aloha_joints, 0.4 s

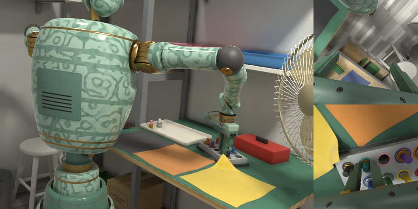R joints 74 109 -102 116 -115 61 -139, 242 -538 54, 1 1 -100, 76 65 2, 20. L joints 108 49 -91 138 132 -108 124, 341 169 233, 0 0 -100, 0 100 0, 110. Torso joints 281. Base. Camera -1096 -669 519, 93 30 -22, 33 -94 8
[1.883, 0.849, -1.594, 2.404, 2.302, -1.892, 2.161, 1.00, 1.294, 1.911, -1.787, 2.021, -2.004, 1.073, -2.432, 0.18, 0.281, 0.000, 0.000, 0.000]

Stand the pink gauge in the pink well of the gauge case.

[1.883, 0.850, -1.594, 2.405, 2.302, -1.892, 2.161, 1.00, 1.291, 1.923, -1.769, 2.031, -2.002, 1.090, -2.441, 0.28, 0.281, 0.000, 0.000, 0.000]
